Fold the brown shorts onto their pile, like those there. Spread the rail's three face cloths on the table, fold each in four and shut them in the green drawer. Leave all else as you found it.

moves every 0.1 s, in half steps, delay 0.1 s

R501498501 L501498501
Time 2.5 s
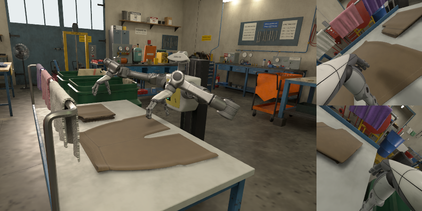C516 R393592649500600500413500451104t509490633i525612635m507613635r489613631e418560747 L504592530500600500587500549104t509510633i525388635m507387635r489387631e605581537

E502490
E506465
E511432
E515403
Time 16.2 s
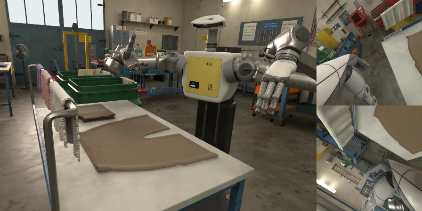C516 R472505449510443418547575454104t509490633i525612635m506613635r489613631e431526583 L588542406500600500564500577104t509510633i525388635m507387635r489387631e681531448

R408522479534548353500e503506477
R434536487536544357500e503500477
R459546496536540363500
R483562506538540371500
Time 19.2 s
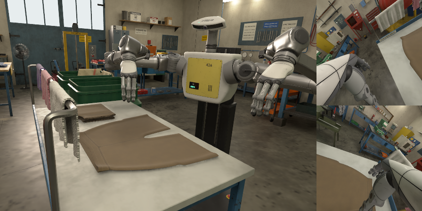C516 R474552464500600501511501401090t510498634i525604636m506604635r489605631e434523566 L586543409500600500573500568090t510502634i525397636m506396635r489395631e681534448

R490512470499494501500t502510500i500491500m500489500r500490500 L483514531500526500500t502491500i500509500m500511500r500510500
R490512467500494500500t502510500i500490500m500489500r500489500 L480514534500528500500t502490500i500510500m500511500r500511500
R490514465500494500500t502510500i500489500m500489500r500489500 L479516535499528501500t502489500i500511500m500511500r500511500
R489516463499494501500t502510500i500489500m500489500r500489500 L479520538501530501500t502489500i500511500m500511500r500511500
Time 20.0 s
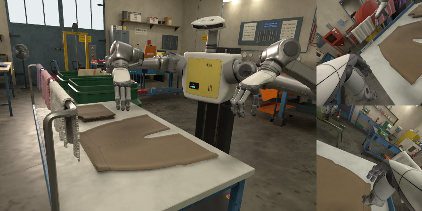C516 R470559448500600500520500402049t513518634i525584636m506583635r489583631e439528554 L577552423501600500595500532050t513483634i525416636m506418635r489417631e678542447

R489524460500492500500t500510499i500493499m500496499 L477530540501536501500t501488499i500508499m500504499
R489526460500494500500t500499500i500499500m500499500 L479532538500536500500t500499500i500501500m500499500
R487526462497494500500t500499500i500501500m500501500 L479532538500536500500i500499500m500499500
R487528465497492500500 L477534537500534500500
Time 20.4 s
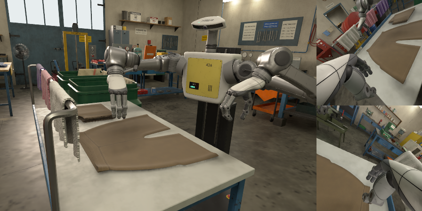C516 R468565439500600501525501403041t514522634i525579635m506580635r489582631e443530547 L573559430500600500600500507040t514477634i525421635m506419635r489418631e675547445

R489530466499492501500 L479536535501534501500
R490532467499492501500 L480536534501536501500
R490532467499492501500 L483536531500536500500
R490532470497492500500 L484538530500536500500e472536494
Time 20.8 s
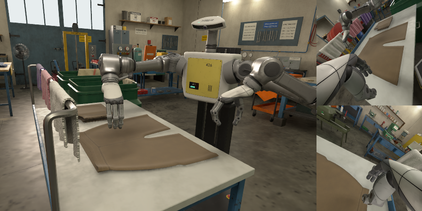C516 R465571431500600501531500405045t514520634i525581635m506582635r489582631e447533540 L568567437500600500598500481045t514480634i525419635m506418635r489418631e670552444

R490532473497494500500 L484540530500536500500
R492532477499494501500 L484540527500534500500
R493532479499492501500 L486538525500532500500
R493532482499492501500 L489538523501532501500
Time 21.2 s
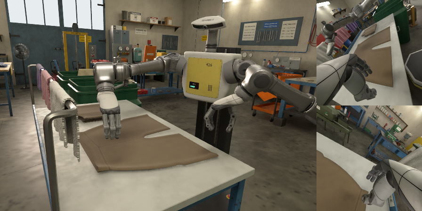C516 R463579425500600500536500407045t514520634i525582635m506582635r489582631e452536535 L565576442500600500590500457045t514480634i525419635m506418635r489418631e665559443

R493532484500494500500 L489538520500532500500
R494532486500494500500 L490536518500530500500
R494530486499494501500 L491536517500530500500
R496530490499494501500 L493534516500528500500
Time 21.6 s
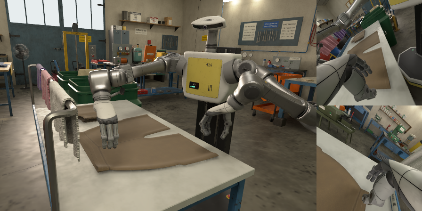C516 R462586421500600500541500409045t514520634i525582635m506582635r489582631e457538530 L563584446500600500578500437045t514480634i525419635m506418635r489418631e660563443

R497528492499494501500 L493532513500526500500
R496526493500494500500 L494530511500526500500
R497524494500494500500 L496528510500524500500
R497520497500494500500 L497526508500522500500
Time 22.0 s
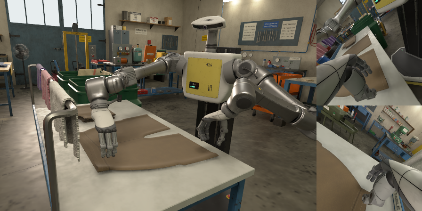C516 R461592418500600500545500411045t514520634i525582635m506582635r489582631e460540527 L562591448500600500566500425045t514480634i525419635m506418635r489418631e657566442

R500520500499494501500 L497524508500520500500
R500516500499496501500 L496520507499514501500
R500514500500496500500 L497516506
hold
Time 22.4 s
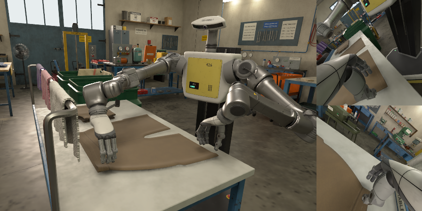C516 R460597417500600500549500413045t514520634i525582635m506582635r489582631e465541523 L561597449500600500554500416045t514480634i525419635m506418635r489418631e654569442

L501502504499500499500
R500498506
hold
hold
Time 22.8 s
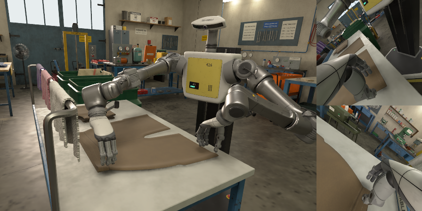C516 R460597417500600500549500413045t514520634i525582635m506582635r489582631e465541523 L561598449500600500554500416045t514480634i525419635m506418635r489418631e654569442

hold
R501496504 L500496503
hold
R501496504
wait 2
R501502504 L501502501
